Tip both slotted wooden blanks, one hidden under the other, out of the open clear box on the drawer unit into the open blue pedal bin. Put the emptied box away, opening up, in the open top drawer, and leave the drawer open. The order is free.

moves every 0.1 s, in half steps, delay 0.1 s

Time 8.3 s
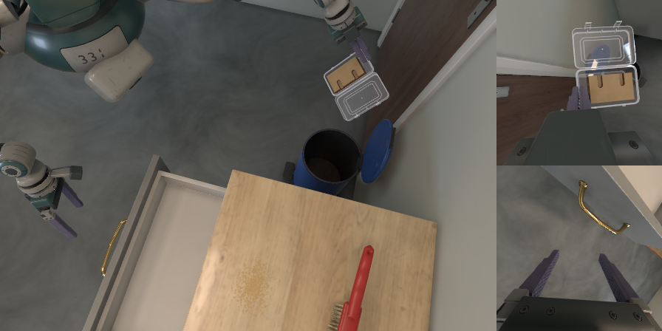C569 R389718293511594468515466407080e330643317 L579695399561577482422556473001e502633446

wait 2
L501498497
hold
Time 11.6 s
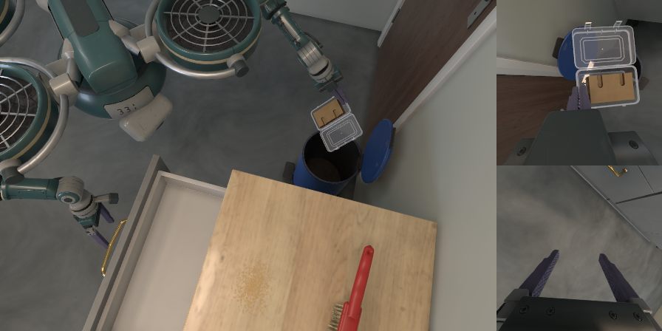C569 R389773293511594468515466407080e331696316 L579750399561577482422556473001e503685445

R500544500e500544500 L500546500e500544500
R501542502e500544500 L500542500e500544500
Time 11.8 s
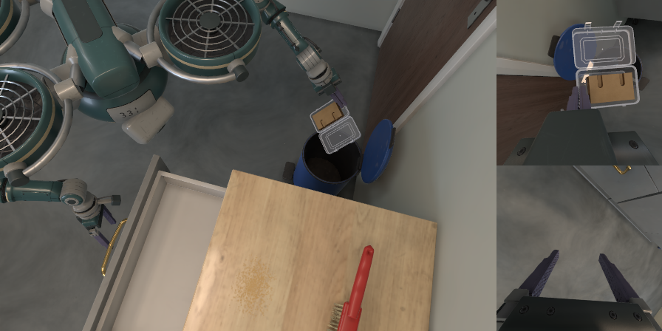C569 R389778293511594468515466407080e331701316 L579755399561577482422556473001e503690445

R500542500e500544500 L500540500e500544500
R502546499e500546500 L500544500e500546500
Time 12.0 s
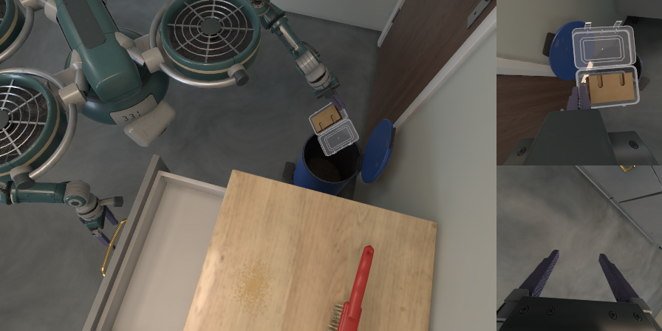C569 R389782293511594468515466407080e331705316 L579759399561577482422556473001e503695445

R500550500e500548500 L500548500e500548500
R500548500e500548500 L500548500e500548500
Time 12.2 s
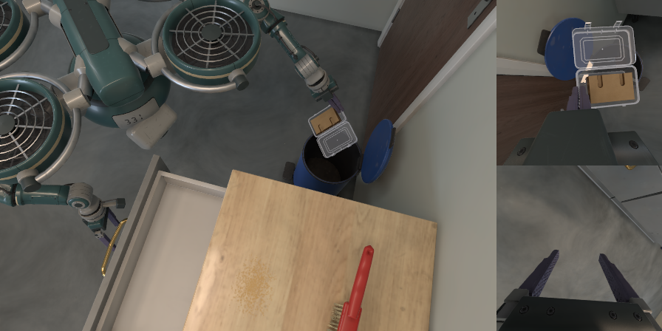C569 R389787293511594468515466407080e331710316 L579764399561577482422556473001e503699445

R500546500e500546500 L500544500e500546500
R500546500e500546500 L500544500e500546500
